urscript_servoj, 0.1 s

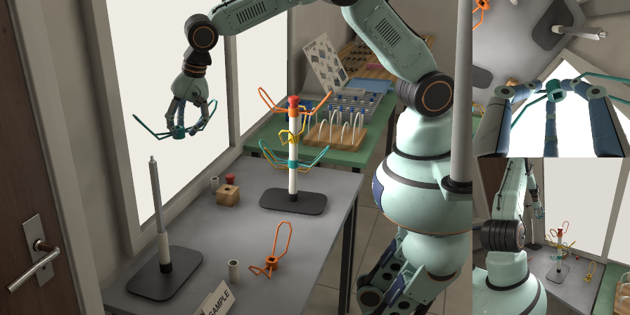R joints -19 30 76 -9 54 26, 605 185 382, 27 -1 -96, 96 -4 27, 35, tips 0 -25 147, 23 13 147, -23 12 147. Torso joints 305. Base. Camera 250 1286 830, 18 -89 -43, -98 -18 -4
servoj([-0.3391, 0.5255, 1.3280, -0.1576, 0.9458, 0.4483])
rq_move(192)
set_thumb([0.000, -0.025, 0.147])
set_index([0.023, 0.013, 0.147])
set_middle([-0.023, 0.012, 0.147])
set_torso([0.305])
set_base([0.000, 0.000, 0.0000])

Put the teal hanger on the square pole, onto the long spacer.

servoj([-0.3484, 0.5596, 1.1779, -0.0971, 1.0421, 0.2625])
rq_move(219)
set_index([0.014, 0.012, 0.144])
set_middle([-0.015, 0.011, 0.145])
